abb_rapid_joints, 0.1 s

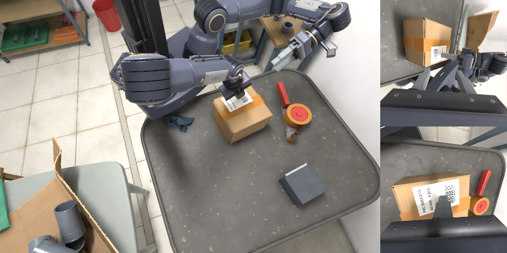R joints -9 47 40 116 -62 37 109, 345 90 165, 10 32 -94, 27 90 34, 0. L joints 70 79 106 95 139 -99 22, 389 234 268, -24 -79 -57, -16 -55 82, 60. Torso joints 489. Base. Camera 557 -334 867, -33 24 -91, 68 73 -5
T_ROB_R: MoveAbsJ [-9.2,47.3,39.5,116.2,-62.1,37.0,108.6], vmax, fine, tool0;
T_ROB_R: g_MoveTo 0.0;
T_ROB_L: MoveAbsJ [70.0,78.9,105.9,95.4,139.3,-98.7,22.1], vmax, fine, tool0;
T_ROB_L: g_MoveTo 60.0;
Set_torso [489.5];
Set_base [0.0,0.0,0.0];

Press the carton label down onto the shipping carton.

T_ROB_R: MoveAbsJ [-10.4,48.6,37.6,116.1,-64.1,35.3,110.2], vmax, fine, tool0;
T_ROB_L: MoveAbsJ [69.3,76.3,107.4,90.8,141.7,-102.2,21.3], vmax, fine, tool0;
Set_base [0.0,-0.1,0.0];
